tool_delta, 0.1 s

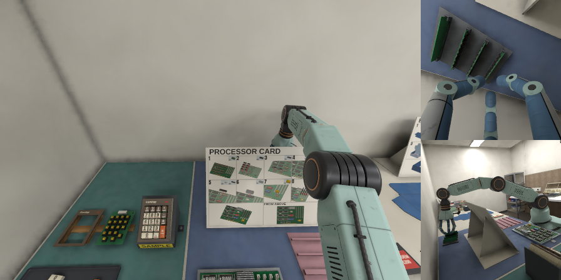R 332 516 595, 1 99 10, -99 -1 16, 22, tips 0 -19 146, 16 9 147, -17 9 147. Base. Camera 600, 0 56 83, 100 0 0

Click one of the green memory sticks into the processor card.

R502499517500500501499t500500500i500500500m500500500 B500500500
